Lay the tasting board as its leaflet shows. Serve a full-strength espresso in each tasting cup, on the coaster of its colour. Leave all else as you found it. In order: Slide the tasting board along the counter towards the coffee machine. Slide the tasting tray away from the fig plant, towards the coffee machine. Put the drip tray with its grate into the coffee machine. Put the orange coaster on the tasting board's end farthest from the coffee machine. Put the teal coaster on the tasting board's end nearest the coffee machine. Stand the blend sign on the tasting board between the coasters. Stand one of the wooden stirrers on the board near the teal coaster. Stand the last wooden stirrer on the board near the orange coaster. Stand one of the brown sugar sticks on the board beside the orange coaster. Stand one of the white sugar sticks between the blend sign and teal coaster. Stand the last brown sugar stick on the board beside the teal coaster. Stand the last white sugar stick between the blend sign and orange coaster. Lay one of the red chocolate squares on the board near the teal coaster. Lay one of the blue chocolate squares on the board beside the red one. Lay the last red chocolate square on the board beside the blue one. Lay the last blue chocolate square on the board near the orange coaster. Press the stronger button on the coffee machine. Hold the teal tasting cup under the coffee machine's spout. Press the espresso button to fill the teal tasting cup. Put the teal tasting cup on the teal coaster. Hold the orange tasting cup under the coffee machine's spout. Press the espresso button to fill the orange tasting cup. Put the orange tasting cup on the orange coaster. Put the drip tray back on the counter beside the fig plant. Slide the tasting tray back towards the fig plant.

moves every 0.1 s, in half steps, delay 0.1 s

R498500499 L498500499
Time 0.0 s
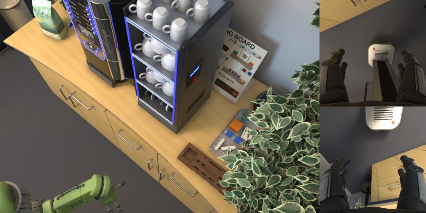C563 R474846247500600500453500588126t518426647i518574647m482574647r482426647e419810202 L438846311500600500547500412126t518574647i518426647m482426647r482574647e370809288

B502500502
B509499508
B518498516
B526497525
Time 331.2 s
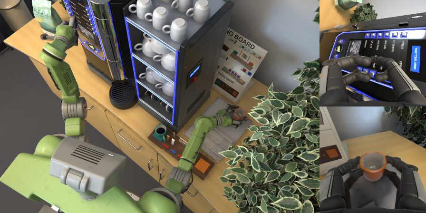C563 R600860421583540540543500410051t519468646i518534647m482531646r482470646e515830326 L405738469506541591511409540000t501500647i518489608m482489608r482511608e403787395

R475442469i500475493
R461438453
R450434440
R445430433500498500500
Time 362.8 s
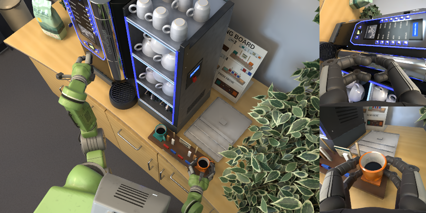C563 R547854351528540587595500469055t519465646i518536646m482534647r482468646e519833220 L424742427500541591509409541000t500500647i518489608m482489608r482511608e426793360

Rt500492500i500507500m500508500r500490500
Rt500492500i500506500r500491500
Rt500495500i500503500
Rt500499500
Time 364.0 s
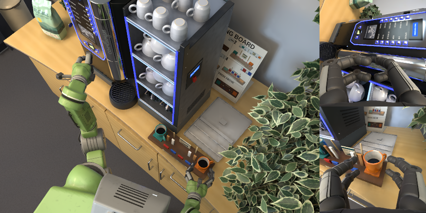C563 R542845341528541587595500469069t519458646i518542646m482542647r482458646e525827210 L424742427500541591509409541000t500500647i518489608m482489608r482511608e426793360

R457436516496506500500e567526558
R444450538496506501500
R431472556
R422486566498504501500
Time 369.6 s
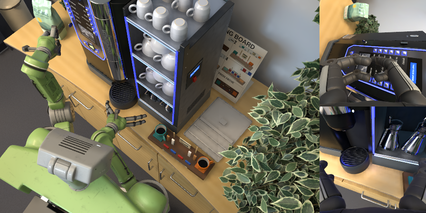C563 R452834417534547581592500461126t519399627i518602629m482602629r482399630e472835309 L386742459500541591509409541000t500500647i518489608m482489608r482511608e388793392

R460544547
R458550552501502502500
R456554555
R462552557501504502500
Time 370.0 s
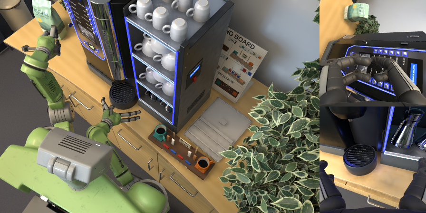C563 R443844428536547581591500460126t519399627i518602629m482602629r482399630e465833318 L386743460500541591509409541000t500500647i518489608m482489608r482511608e388793392

R472548557501508502500
R484540555501510502500
R494536551500512500500
R499532548500514500500
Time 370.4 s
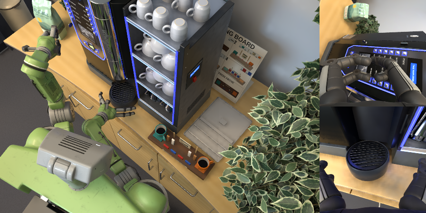C563 R438854441541547578588500453126t519399627i518602629m482602629r482399630e457826331 L386743460500541591509409541000t500500647i518489608m482489608r482511608e388793392

R504528545501514502500
R508522540501512502500
R511516534501508502500
R512512526501506502500
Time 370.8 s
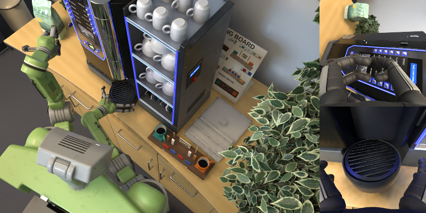C563 R439860450549546574583500444126t519399627i518602629m482602629r482399630e451817342 L386743460500541591509409541000t500500647i518489608m482489608r482511608e388793392

R512508521500504500500
R513506517498504501500
R511504513
R507502506
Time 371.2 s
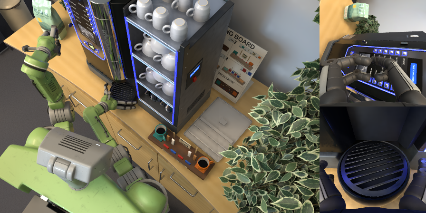C563 R442863456552547571581500441126t519399627i518602629m482602629r482399630e449810348 L386743460500541591509409541000t500500647i518489608m482489608r482511608e388793392

hold
hold
hold
hold
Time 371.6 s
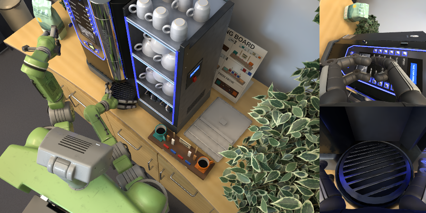C563 R442863456552547571581500441126t519399627i518602629m482602629r482399630e449810349 L386742460500541591509409541000t500500647i518489608m482489608r482511608e388793392

hold
hold
R503496497
hold
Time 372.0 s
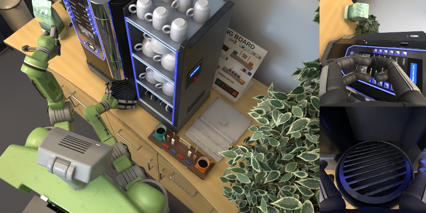C563 R442863456552547571581500442126t519399627i518602629m482602629r482399630e449810349 L386743460500541591509409541000t500500647i518489608m482489608r482511608e388793392

hold
hold
Rt500506505i500493504m500494504r500507504
Rt500511509i500487508m500488508r500512508
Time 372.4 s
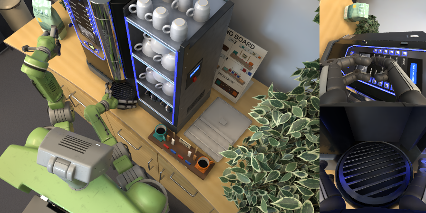C563 R442863456552547571581500442126t519400628i518601630m482601630r482401631e449810349 L386742460500541591509409541000t500500647i518489608m482489608r482511608e388793392

Rt500512509i500487508m500487508r500513508
Rt500512509i500488508m500488508r500511508
Rt500512508i500489507m500504497r500510507
Rt500512508i500488508r500501500
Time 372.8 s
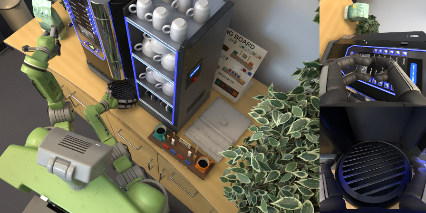C563 R442863456551547572581500442126t518410637i518587639m482590637r482412639e449810348 L386742460500541591509409541000t500500647i518489608m482489608r482511608e388793392

Rt500513508i500500499r500500499
R507500497500504500500t500514508i500500499
Rt500515507
Rt501515506
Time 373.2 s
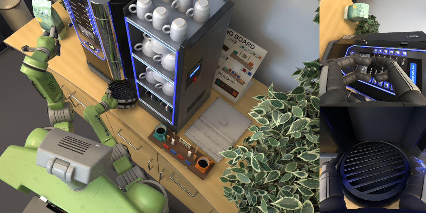C563 R441863456551547573582500443126t518414641i518587638m482596633r482413638e449810348 L385742459500541591509409541000t500500647i518489608m482489608r482511608e388793392

Ri500500501
Ri500500501
Rt501511505i500499500
hold
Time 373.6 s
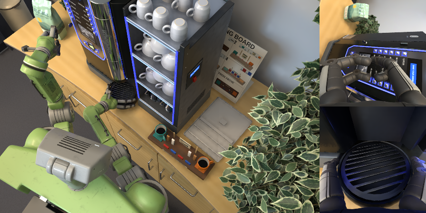C563 R441863456550546573582500443126t518417641i518590637m482596633r482413638e449811348 L385742459500541591509409541000t500500647i518489608m482489608r482511608e388793392

hold
Rt501502500i500495503m500496502r500504502
Rt501511504i500482508m500484509r500517507
Rt501523508i500466512m500470514r500533511
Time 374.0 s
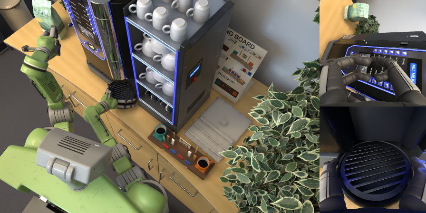C563 R441863456550546573582500443126t518415640i518586639m482590636r482416640e449811348 L386742460500541591509409541000t500500647i518489608m482489608r482511608e388793392

Rt501533510i500454511m500460513r500545510
Ri500455510m500462512
Ri500456510m500462512
hold
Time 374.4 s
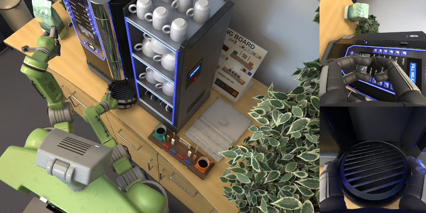C563 R441862456550546573582500443126t517420642i518581641m482586638r482416640e449811348 L386742459500541591509409540000t500500647i518489608m482489608r482511608e388793392

hold
hold
hold
R511494500
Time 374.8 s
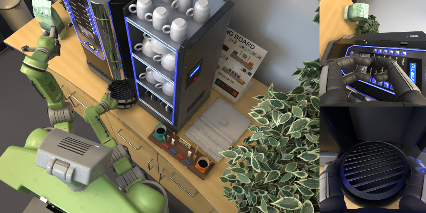C563 R441862456550546573583500444126t517420642i518581641m482587638r482417640e449811348 L386742459500541591509409540000t500500647i518489608m482489608r482511608e388793392

R507488497
R504480494
R500474489501504502500
R494476479501500502500
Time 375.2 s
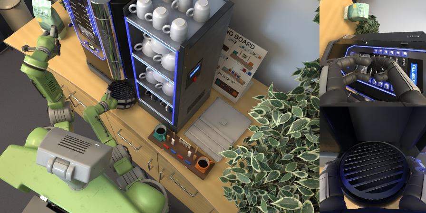C563 R441861455551547572582499443126t517421643i518581641m482586638r482416640e450813346 L386743460500541591509409541000t500500647i518489608m482489608r482511608e388793392

R485482465501496502500
R481480454503490501500
R484480446502486499500m500462511r500546510
R491478441502482499500
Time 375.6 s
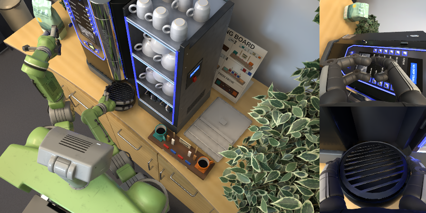C563 R438858448546548575585500448126t518421643i518581641m482586638r482416640e454822335 L386742460500541591509409541000t500500647i518489608m482489608r482511608e388793392

R496474444502480499500
R502478448502482499500
R502480454502484499500
R501484463502486499500
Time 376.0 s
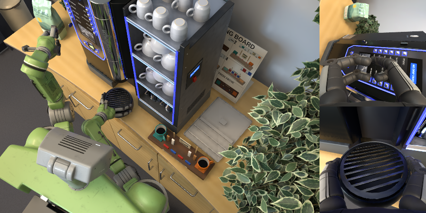C563 R437853435533547582592501462126t518421643i518581641m482586638r482416640e462831322 L386742460500541591509409541000t500500647i518489608m482489608r482511608e388793392

R500486472502490499500t500526507m500461511
R500490483
R500494494500498500500
hold
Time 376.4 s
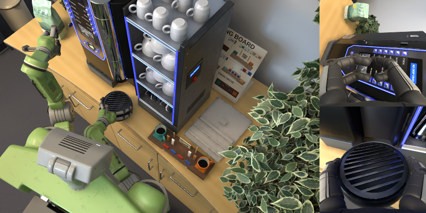C563 R436851432530547583594501466126t517421643i518581641m482586638r482416640e464833319 L386742460500541591509409541000t500500647i518489608m482489608r482511608e388793392

R501498497
hold
hold
R507490489
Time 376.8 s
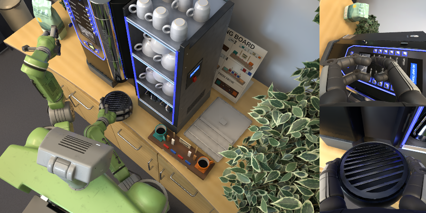C563 R436852432529547583594500467126t517421643i518581641m482586638r482416640e464833319 L386743460500541591509409541000t500500647i518489608m482489608r482511608e388793392

R512482481500498500500
R516474475t500525507i501458509r501547510
R520468469502496499500
R528460462502494499500
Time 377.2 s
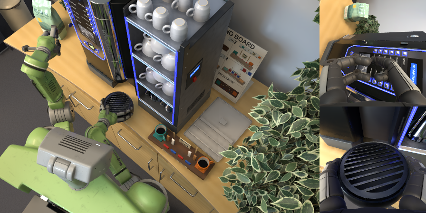C563 R439848428528547584595501468126t517421643i518581641m482586638r482417640e468834314 L386743460500541591509409541000t500500647i518489608m482489608r482511608e388793392

R534454453
R542450446500498500500
R550450439499498498500
R560454433499502498500
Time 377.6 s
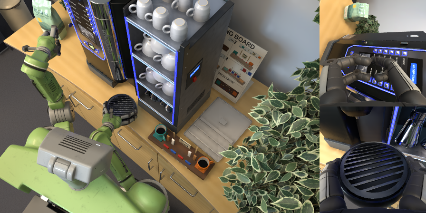C563 R446839418525547585596501472126t517421643i518581641m482586638r482417640e475835305 L386743460500541591509409541000t500500647i518489608m482489608r482511608e388793392

R570462429502508499500
R577476431502514499500i501458509m501461512r501548510
R581486431500516500500
R584488432499518498500
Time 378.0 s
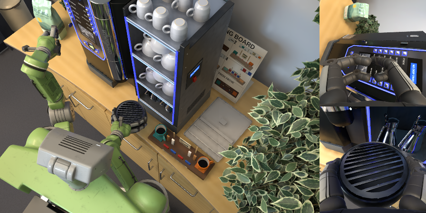C563 R461832404529547583594501467126t517421643i518581641m482586638r482417640e484836293 L386742460500541591509409541000t500500647i518489608m482489608r482511608e388793392

R584492432499520498500
R584492432500522500500
R584492434500522500500
R587494435501522497500
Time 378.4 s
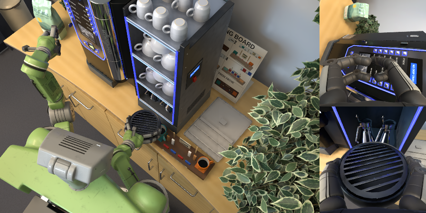C563 R480830389540547579589501454126t517421643i518581641m482586638r482417640e492835280 L386743460500541591509409541000t500500647i518489608m482489608r482511608e388793392

R587496435501522497500
R587496435500522500500t500524506i501458509m501460511r501549510
R588498437500522500500
R591500440499524498500
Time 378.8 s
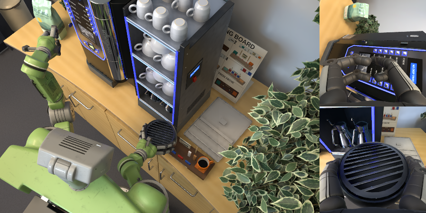C563 R498829376551547572581501442126t517421643i518581641m482586638r482417640e497832266 L386742460500541591509409541000t500500647i518489608m482489608r482511608e388793392

R593500446499524498500
R597500462500522500500
R601500479499520498500
R602502505499514498500
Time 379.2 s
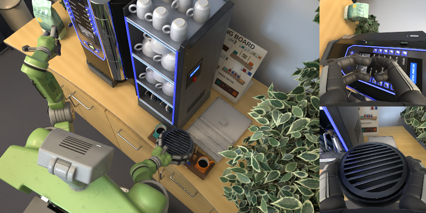C563 R519830367561548563572501430126t517421643i518581641m482586638r482417640e489830257 L386742459500541591509409541000t500500647i518489608m482489608r482511608e388793392

R599502529502510499500
R592500547502508499500
R585502556i501458509m501460512r501550510
R578502560
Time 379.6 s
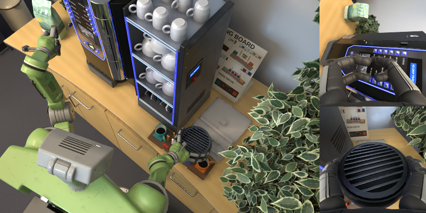C563 R541831376565547559567500426126t517421643i518581641m482586638r482417640e481834272 L386743460500541591509409541000t500500647i518489608m482489608r482511608e388793392

R570504561
R560504557502502499500t500523506i501458509m501460511r501550510
R549504552
R540504545
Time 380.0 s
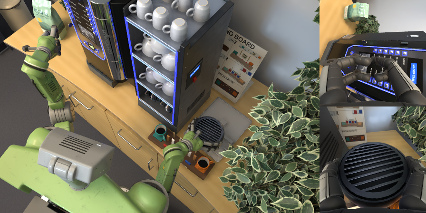C563 R554832387566547558566500425126t517421643i518581641m482586638r482417640e485836288 L386742460500541591509409541000t500500647i518489608m482489608r482511608e388793392

R533504537
R526502529 L499498496
R518500521
Ri501458509m501460511r501551510
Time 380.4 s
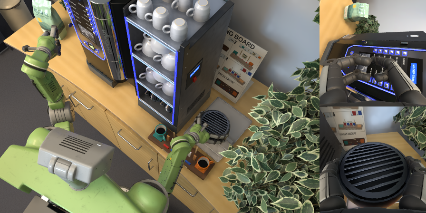C563 R560833395566547558566500425126t517421643i518581641m482586638r482417640e489836296 L386743460500541591509409541000t500500647i518489608m482489608r482511608e387793392

R502498499
hold
hold
hold
